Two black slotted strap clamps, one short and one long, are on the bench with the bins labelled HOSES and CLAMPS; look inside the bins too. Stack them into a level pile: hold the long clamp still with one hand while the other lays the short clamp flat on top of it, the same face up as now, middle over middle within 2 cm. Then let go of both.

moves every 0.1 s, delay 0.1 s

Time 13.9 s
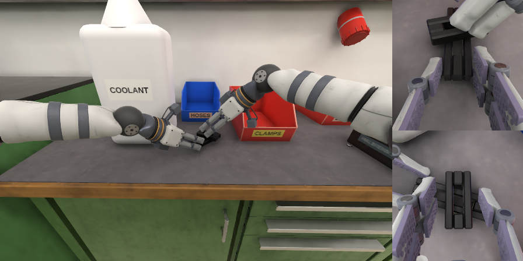C528 R514559366446576535554500584050e577524288 L498569356562557554567498425041e412521283

R526472480500500500520 L492488489500500500507
R529474476e533491482 L488480478
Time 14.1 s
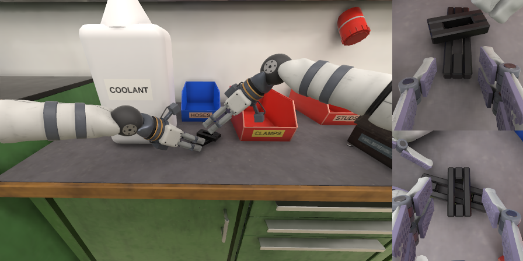C528 R518553363446576535554500584067e581521285 L497567355562557554567498425053e411520282

R529476476500500500505 L487475468500500500509
R525479480 L488472461
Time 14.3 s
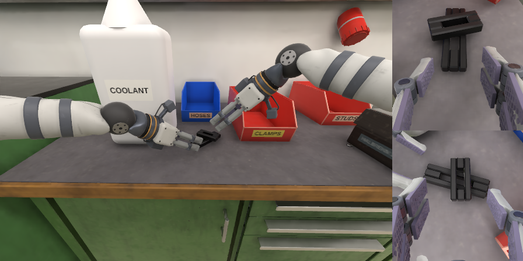C528 R525547357446576536554499584075e591519280 L494562349562557554567498426064e405516278

R520485484 L489474458499501500506
R511491491 L491476462
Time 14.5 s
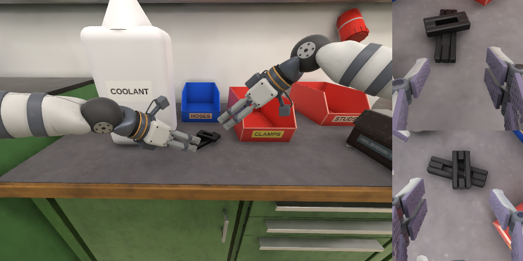C528 R530544354446576536555499584075e595517277 L491557341562557554567498426070e400514272

L494481470
R500500500 L497490483
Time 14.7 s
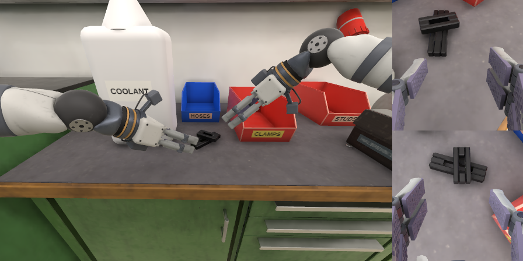C528 R531543353446576536554499584075e596517277 L490554336562557554567498425070e398513270

L499496493
hold
